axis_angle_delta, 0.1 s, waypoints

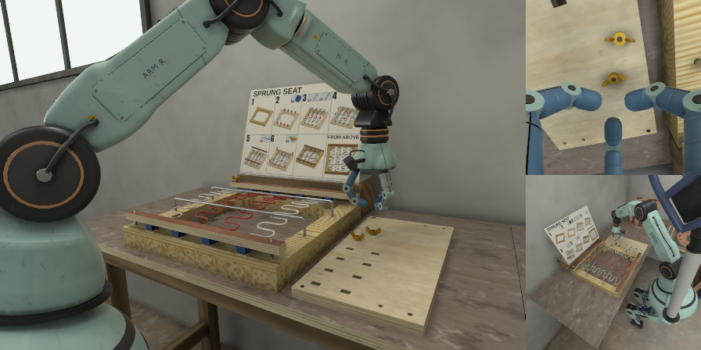R 499 -276 65, 1 -1 -100, 71 70 0, 25, tips 0 -21 132, 18 10 132, -18 10 133. Base. Camera -234 -480 283, 81 56 -18, 56 -83 -4

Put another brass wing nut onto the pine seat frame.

position: 0.0 0.0 -2.7; rotation: -0.01 0.01 1.00 13.3; gripper: 2.5; thumb: 0.0 0.0 0.0; index: 0.0 0.0 0.0; middle: 0.1 0.0 0.0
base: 0.1 0.0 0.0
